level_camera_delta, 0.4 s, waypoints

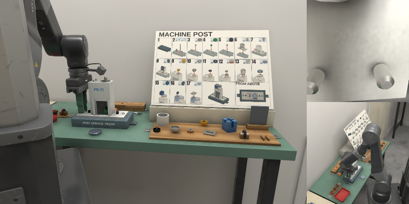R -261 252 768, 0 100 -1, -14 -1 -99, 14. Camera 303, 0 28 96, 100 1 0

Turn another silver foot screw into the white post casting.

R500500492501500500499
